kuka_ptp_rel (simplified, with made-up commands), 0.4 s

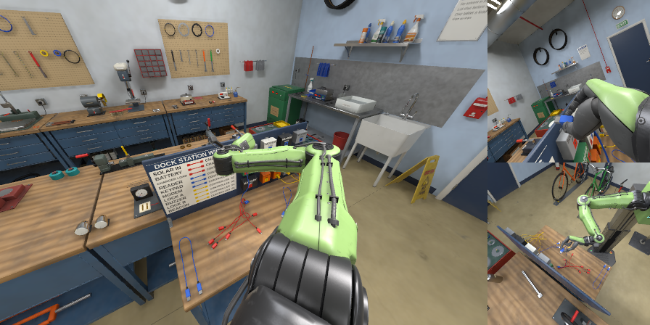R joints -10 85 116 -107 157, 428 -619 482, 62 -67 -41, -57 -74 36, 2, tips 12 35 123, 16 60 124, 7 45 63, -10 43 56. Torso joints 922. Base. Head -60 36. Camera 94 -77 814, 41 -70 -58, -86 -50 0

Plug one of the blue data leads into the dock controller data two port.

PTP_REL {A1 10.17, A2 -0.55, A3 -7.75, A4 0.15, A5 -9.85}
GRIP(0.0)
